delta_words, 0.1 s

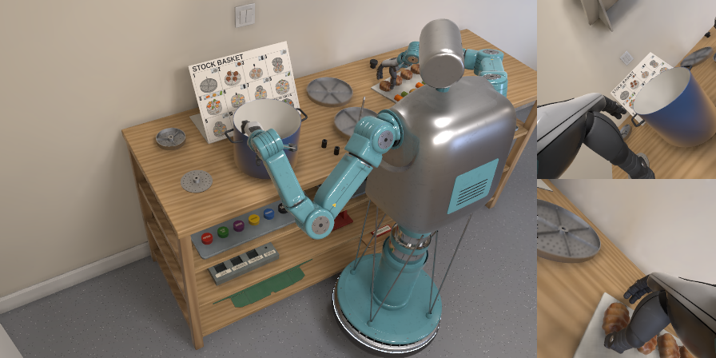R 556 1239 1875, 0 100 0, -50 0 87, 69, tips 15 5 124, 21 89 126, 4 89 125. L -15 1036 1189, -11 94 32, 32 34 -88, 96, tips 15 12 123, 21 -106 124, 4 -106 125. Base. Camera 2128, 2 70 71, 100 -3 0

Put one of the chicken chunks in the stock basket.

R right 1 down 13 tipaway 0 close 8t500504500i500496500m500495500 B500500500
